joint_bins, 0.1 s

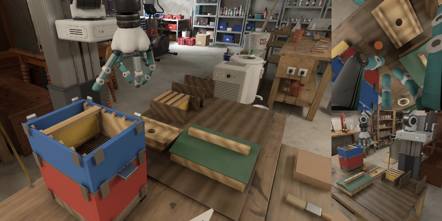R joints 34 30 108 6 44 -33, 480 -266 269, 0 8 -100, 100 -9 -1, 26, tips 0 -20 146, 110 -36 132, 12 17 146, -13 17 146, -113 -36 129. Torso joints 863. Base. Camera 814 -729 467, -40 79 -47, 89 45 1

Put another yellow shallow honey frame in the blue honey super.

120 129 134 130 122 134 45 128 128 128 128 128 127 128 128 128 128 127 129 128 128 128 128 128 128 128
